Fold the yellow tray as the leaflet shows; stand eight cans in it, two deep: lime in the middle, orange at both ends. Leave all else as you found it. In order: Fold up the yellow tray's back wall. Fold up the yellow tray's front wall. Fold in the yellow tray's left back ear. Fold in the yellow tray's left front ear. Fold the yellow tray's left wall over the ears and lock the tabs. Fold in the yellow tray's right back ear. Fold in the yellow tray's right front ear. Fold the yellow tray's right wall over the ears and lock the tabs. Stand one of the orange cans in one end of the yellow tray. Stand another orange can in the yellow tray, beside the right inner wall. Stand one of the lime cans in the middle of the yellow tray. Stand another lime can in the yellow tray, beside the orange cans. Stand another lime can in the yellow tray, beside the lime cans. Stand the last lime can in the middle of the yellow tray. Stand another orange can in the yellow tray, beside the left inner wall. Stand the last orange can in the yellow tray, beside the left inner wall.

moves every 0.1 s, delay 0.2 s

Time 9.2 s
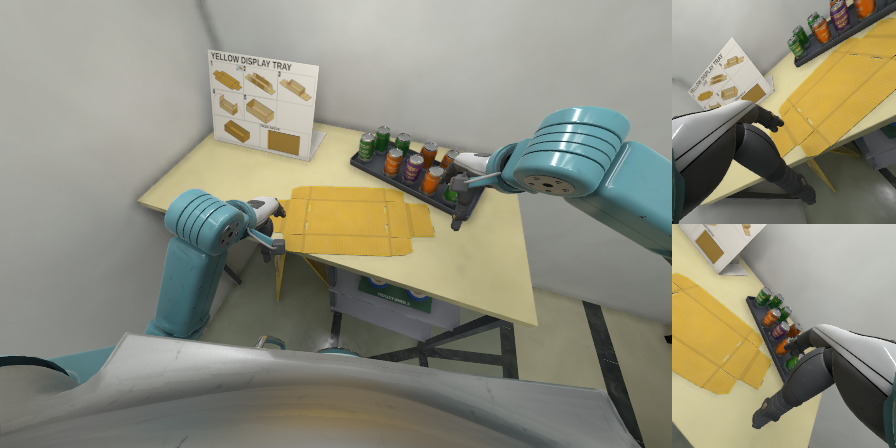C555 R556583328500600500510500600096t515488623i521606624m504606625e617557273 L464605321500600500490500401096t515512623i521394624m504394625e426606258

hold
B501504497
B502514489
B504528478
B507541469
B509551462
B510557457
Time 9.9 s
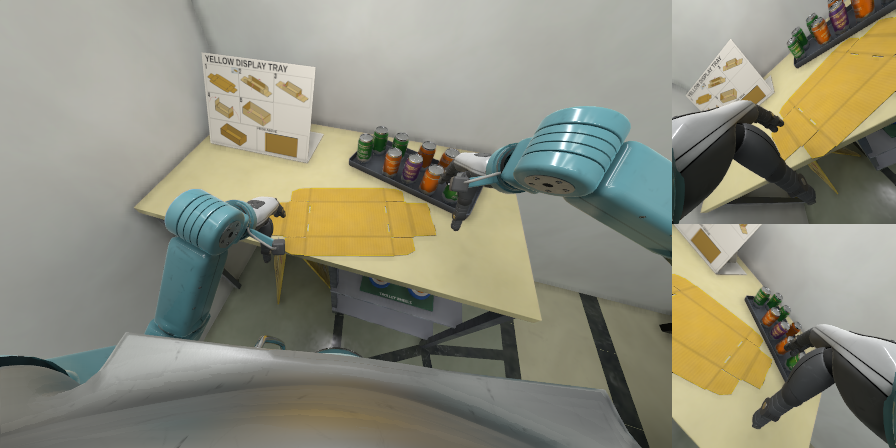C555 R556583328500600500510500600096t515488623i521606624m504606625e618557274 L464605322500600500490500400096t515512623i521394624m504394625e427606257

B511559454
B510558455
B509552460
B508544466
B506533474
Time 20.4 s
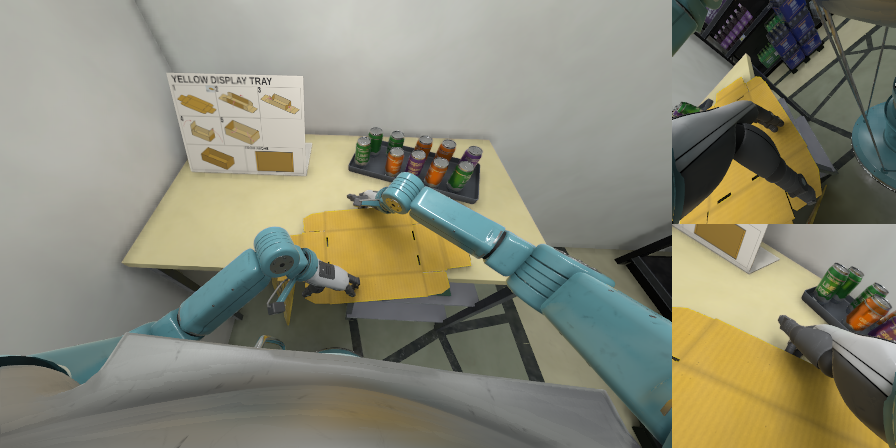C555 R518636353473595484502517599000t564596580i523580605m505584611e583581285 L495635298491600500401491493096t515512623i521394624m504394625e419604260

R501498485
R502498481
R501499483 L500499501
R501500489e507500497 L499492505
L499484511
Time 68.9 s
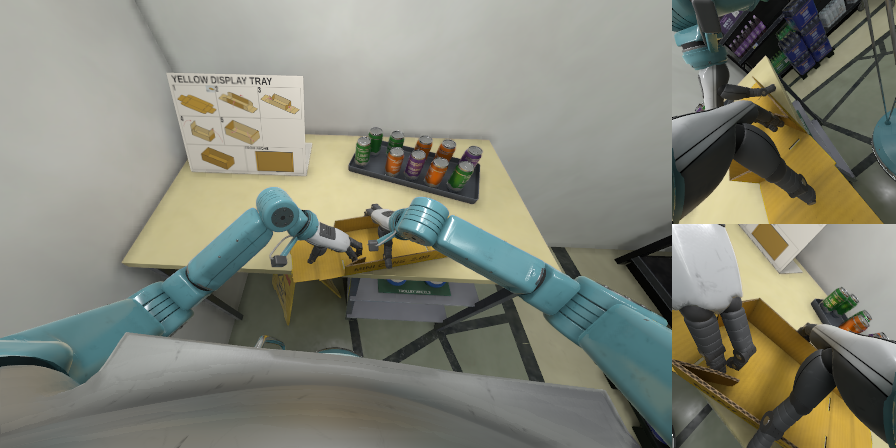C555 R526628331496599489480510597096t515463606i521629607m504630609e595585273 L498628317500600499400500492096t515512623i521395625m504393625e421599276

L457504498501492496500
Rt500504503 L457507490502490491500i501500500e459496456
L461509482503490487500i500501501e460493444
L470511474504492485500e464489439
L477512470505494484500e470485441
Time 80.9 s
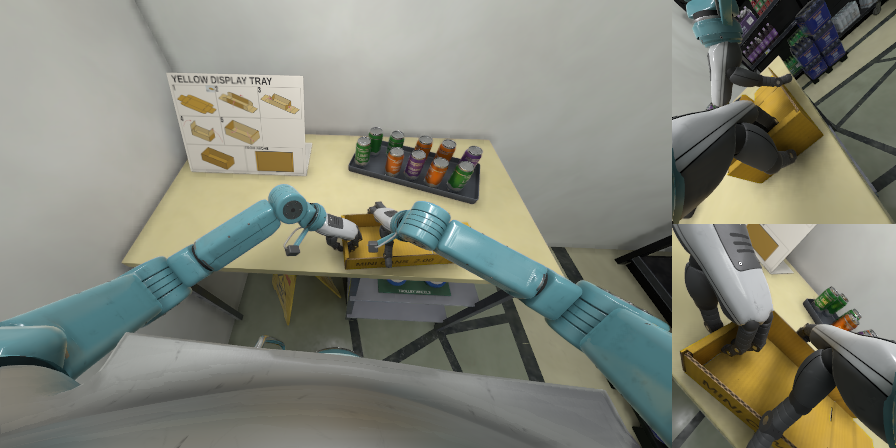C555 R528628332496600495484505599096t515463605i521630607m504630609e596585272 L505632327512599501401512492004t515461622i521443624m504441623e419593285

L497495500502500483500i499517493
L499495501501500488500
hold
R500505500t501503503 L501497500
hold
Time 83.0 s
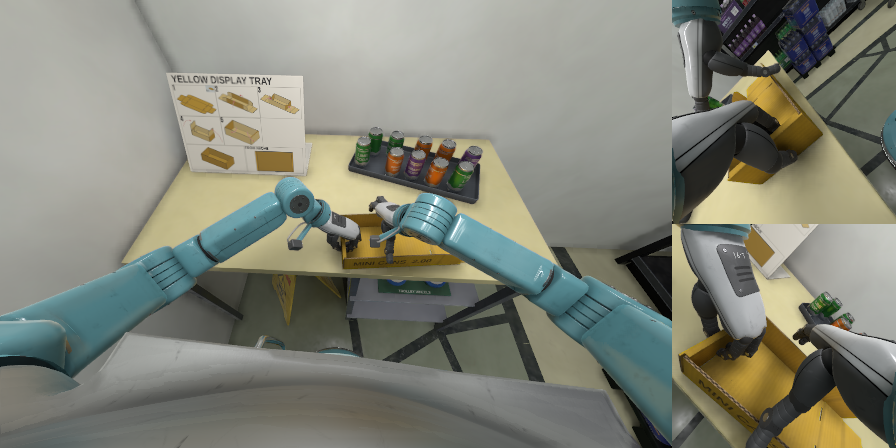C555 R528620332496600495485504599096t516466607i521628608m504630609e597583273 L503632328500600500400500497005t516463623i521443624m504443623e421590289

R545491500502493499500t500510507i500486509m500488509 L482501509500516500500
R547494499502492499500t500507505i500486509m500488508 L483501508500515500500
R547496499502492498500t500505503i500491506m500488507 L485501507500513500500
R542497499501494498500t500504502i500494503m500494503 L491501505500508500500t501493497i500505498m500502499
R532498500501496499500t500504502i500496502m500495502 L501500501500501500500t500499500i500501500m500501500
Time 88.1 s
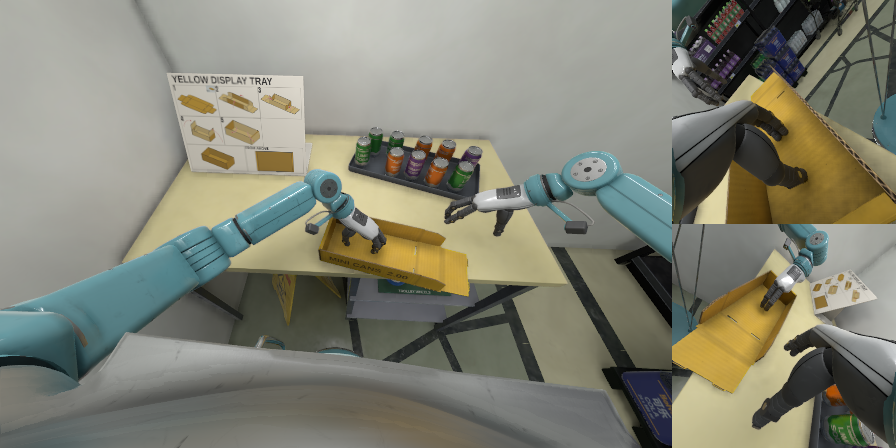C555 R585614334500600500407500536096t515488623i521606624m504606625e624561260 L516635330501600500404501527060t516491624i521417625m504416625e437586297

R500500501
Lt498496500
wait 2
R501500502 Lt498495501m499501501
Li501500501
hold
Lt498494500
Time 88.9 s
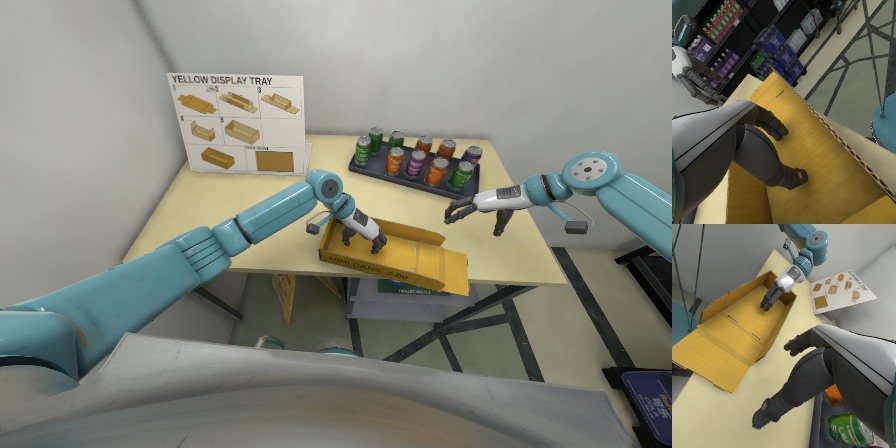C555 R586614334500600500407500536096t515488623i521606624m504606625e624561260 L517635330501600500404501527060t516492624i521417625m504416625e438586298

R500501502 Lt499496500i500502500m500501500
Lt500492499i500505499m500503499
R500507501 Lt500487499i499509499m500505499
R500519500 Lt500486499
R500530498t500493497i500506497m500506497 Lt500488500i500505500m500501500
R500537496t500488494i500512493m500511493e496510498 Lt499491500i500502500m500499500
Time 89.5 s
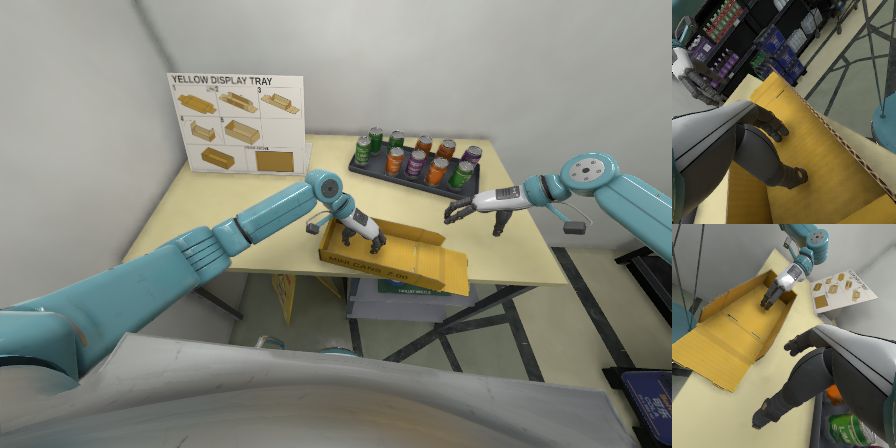C555 R586616334500600500407500535096t515488623i521606624m504606625e623561260 L516635331501600500404501527056t516491624i521419625m504420625e438586298

R498532489500502500500t501485491i500516489m500512491 Lt499493500i500501500m500498500
R495517480500505500500t501483488i500521486m500516488 Lt499495500i500499500m500498500
R490506475500509499500t498487489i500515486m500511491 Lt499496500m500498500
R485501475500513499500t500492493i500511489m500511492 Lt499497500
R480500478500516500500t500496495i501507492 Li500498500
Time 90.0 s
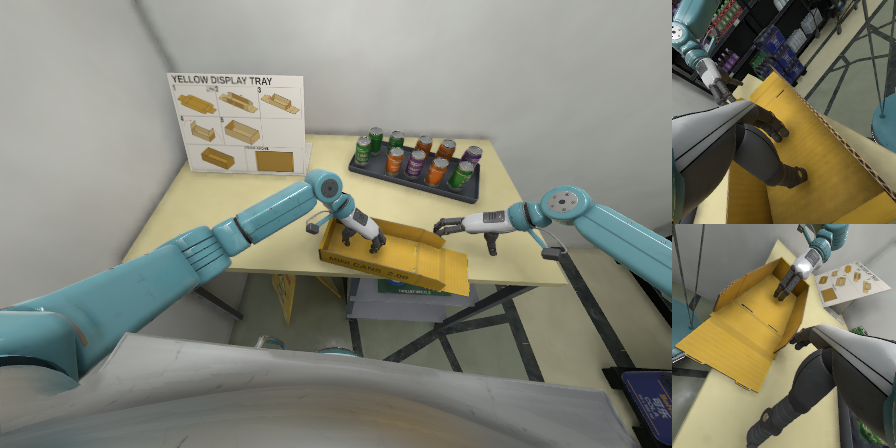C555 R584629328500600500408500540096t516470613i520623614m504622614e623565256 L516635331501600500404501527056t516490624i521420625m504419625e437586297

R477500481500518501500i502506494 Lt499497500
R474500485500518501500 Lt499498500
R472500490499517501500i503504497 Lm500499500
R471499497500513501500 Lm500499501
R471500503i501500501
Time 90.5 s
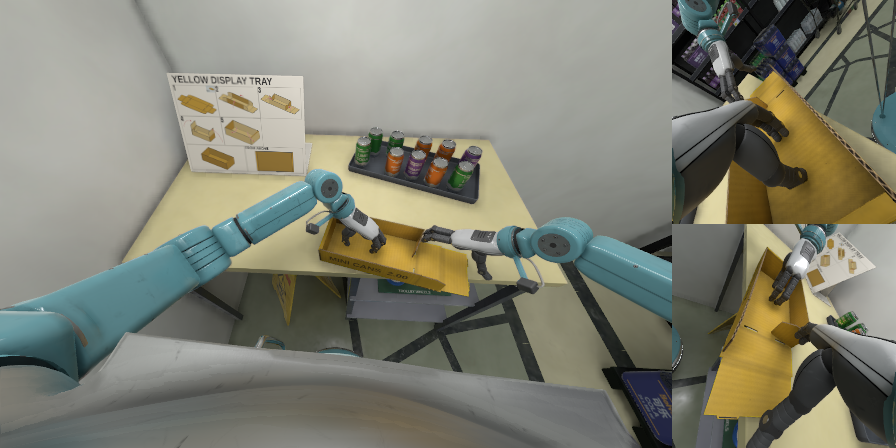C555 R573630318501600500425500566096t515464606i521631604m503629609e628560246 L516635331501600500404501527057t516491624i521420625m504418625e437586298

R476501509500496500500i499498503m502503498
R483501513499487500500i499497503
R488501516499484500500 Li500498500
R491500517500484500500i500498501
R499500510500486500500t500505506i500494506m499495505
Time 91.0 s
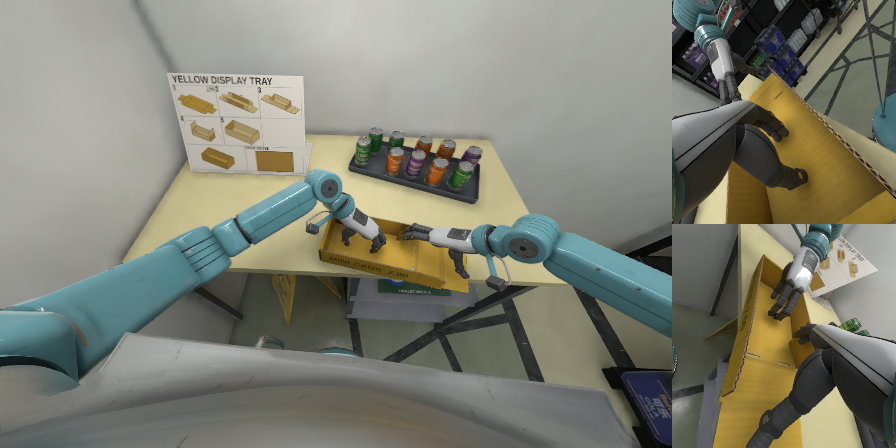C555 R561629320500600500423500564096t515464606i521631606m505630608e625566250 L516635331501600500404501527058t516492624i521420625m504418625e437586297

R512500498500489500500t500511510i500489510m499489510
R526500486500489500500t500511509i500489510m499488510
R536500476500487500500t500510507i500487509m499487509
R538500469499488500500t500507504i500486509m499487508
R536500464i500487507m500488507
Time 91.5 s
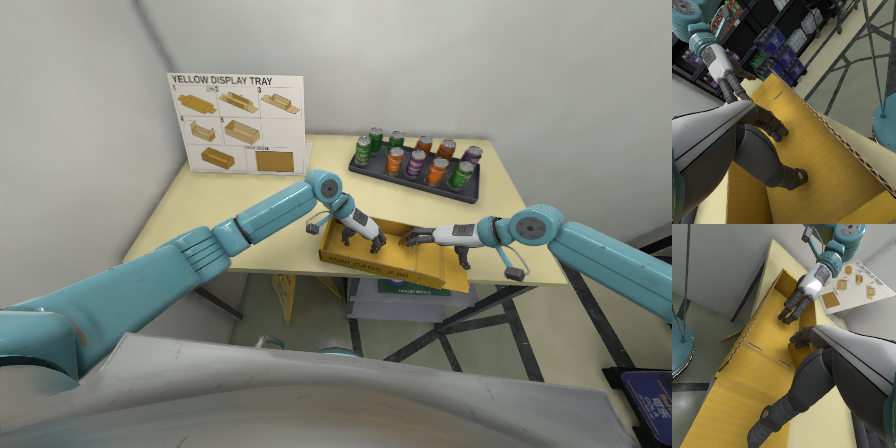C555 R566629319499600501410499544096t515473615i521620616m504620617e624565253 L516635331501600500404501527059t516492624i521418625m504418625e437586297

R530500460t500504502i500493504m500495503
R524501457t500504502i500496502m500496502
R511501456t500506504
R494501457t500501501i500498501
R482500470t500504501i500495502m500496501
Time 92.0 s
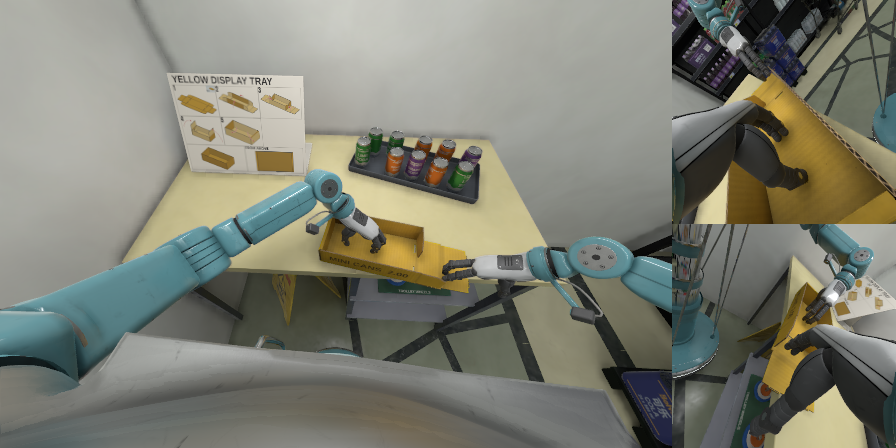C555 R582629299500600500407500536096t515482620i521607624m504608625e632551237 L516635331501600500404501527059t516492624i521418625m504418625e437586297

R477500490t500504502i500499500m500499500
R482500503t500507502i500498500m500499500
R491500504t500500501i500503499m500501500
Rt500501501m500501500
R500501501t500499500
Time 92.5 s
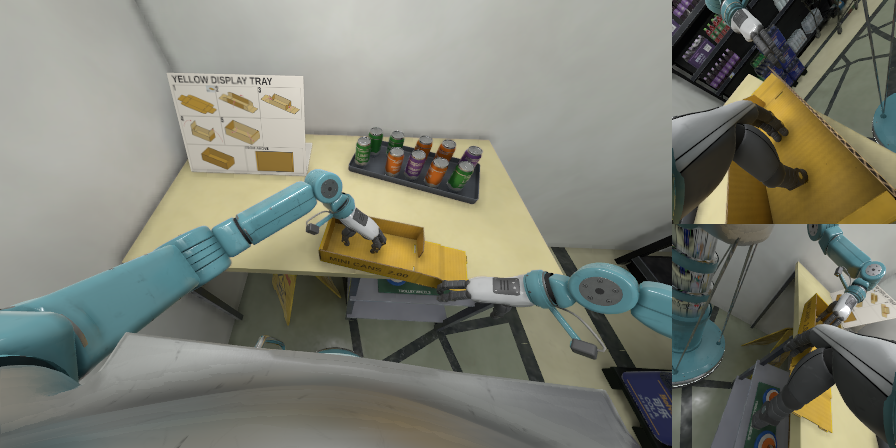C555 R574629289500600500407500536096t515489623i521603625m504605625e634546232 L516635331501600500404501527059t516492624i521418625m504418625e437586297

hold
hold
hold
R503501510500498500500t500496498i500504498m500505498
R505501519500495500500t500489494i500513493m500511494
R505501525500494500500t500486492i500514492m500514491
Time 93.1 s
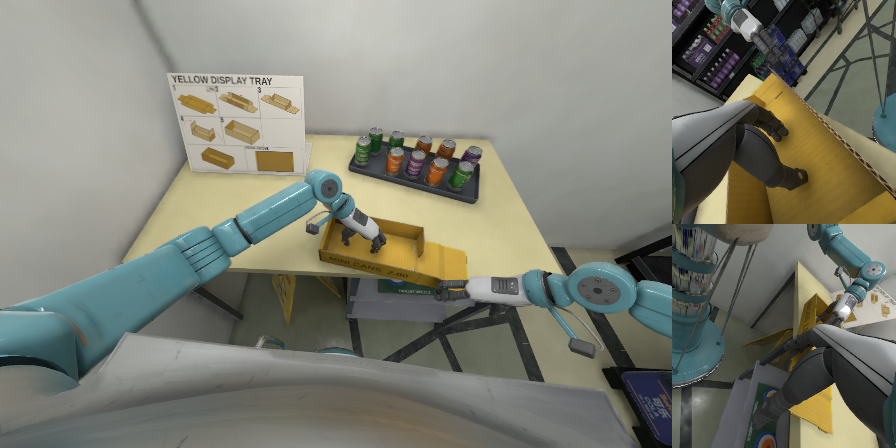C555 R574629289500600500407500536096t515488623i521606624m504606625e634546233 L516635331501600500404501527059t516492624i521418625m504418625e437586297

R502501527500493500500t500484490i500517488m500519486e495516518
R498500529500492500500t501485488i500514488m500515487e493518522
R494499529500490500500t500489491m499512489
R489499526500489500500t499494494m499512489
R485500524500489500500m499510491
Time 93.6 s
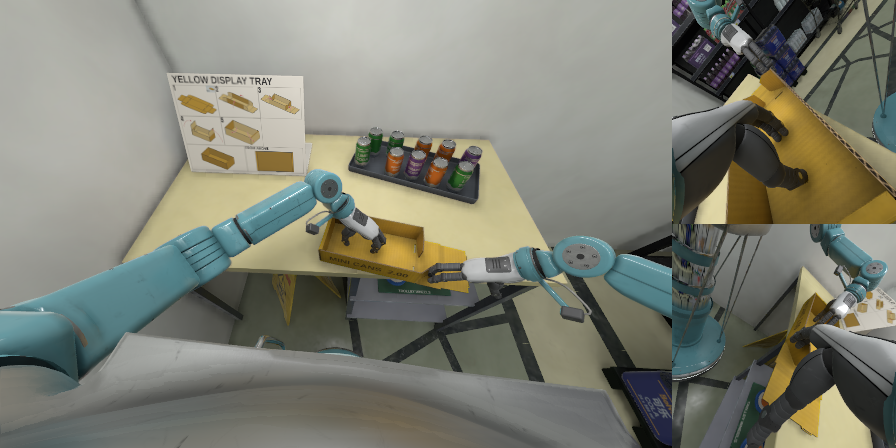C555 R575629301500600500403500525096t516469612i521625612m505624613e631555241 L516635331501600501404501527059t516492624i521418625m504418625e437586297

R480500520500491499500m499508494
R476501515500495499500m499503499
R473501509500502500500m500496505
R473501503500509500500i500502498m500494506
R476500498500511500500i500502498
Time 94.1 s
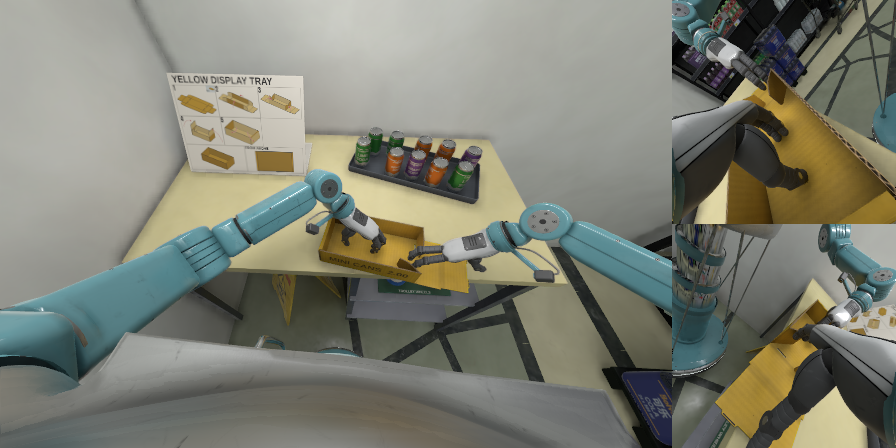C555 R566629312500600500400500509096t515464607i521628608m504637601e625564253 L516635331501600500404501527059t516492624i521418625m504418625e437586297

R482500495500509500500t500503502i500498502m500494505
R500501496500507500500t500508507i501492508m500490509
R519501499500507501500t500512509i500488510m500488510
R536501499501508503500t500510508i500487510m500488509
R545503496502507505500t501508505i500486509m500487508
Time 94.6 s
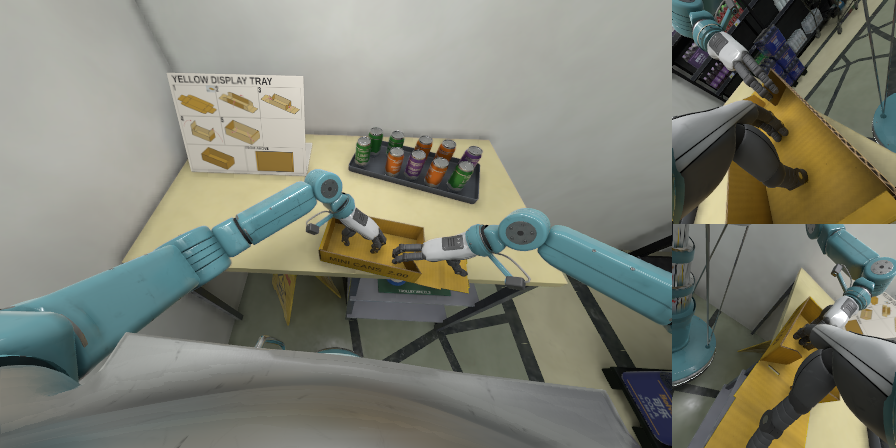C555 R557629311500600500403500524096t515466609i521628609m504628610e624566253 L517635331501600500404501527059t516492624i521418625m504418625e437586297

R545507488503504509500t501505503i500487508m500488508
R540511480504502513500t500504502i500497502m500490506
R530512474506503515500t500504502i500504497m500495503
R521513471507504516500t500505503m500497501
R515514468507505516500t500508504
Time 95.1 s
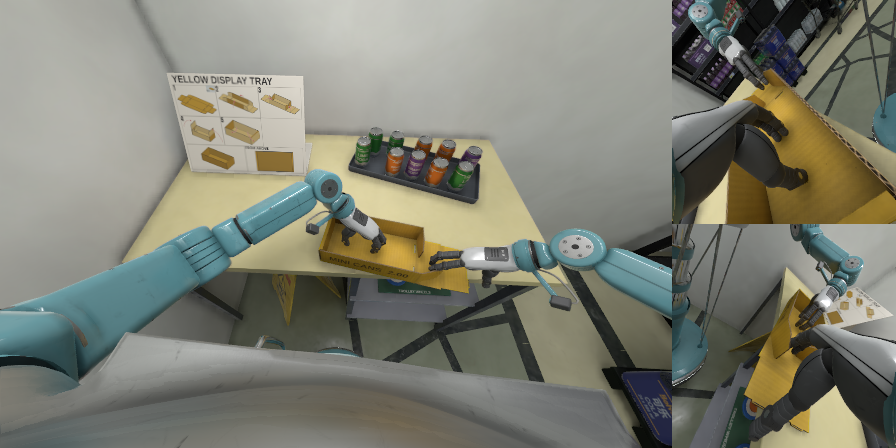C555 R577631306487599504407486533096t515479618i521610622m504609624e630558240 L516635331501600500404501527059t516492624i521418625m504418625e437586297

R512515467506505516500t500499498i500493503
R510513471505504513500t500504501i500487507m500496501
R507510478505504510500t500509501i500484507m500494501e497507484
R504506488503502506500t500496499i500501500m500501500e497507489
Rt500499501i500501500
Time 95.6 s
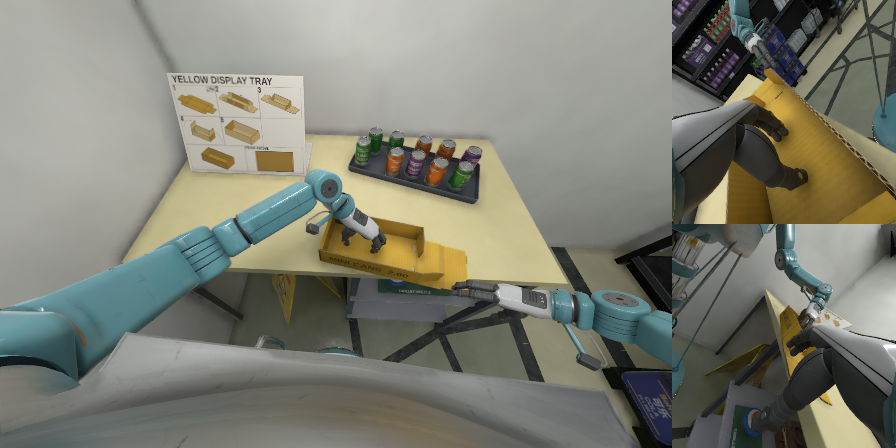C555 R584638290462591517417458537096t515484620i521610622m504606625e632555227 L516635331501600500404501527059t516492624i521418625m504418625e437586297

Rt500498501
Rm500501500
Rt500504501i500496501m500498500
Rt500501500i500499500m500499500
R499500501499500499500t500501500m500501500
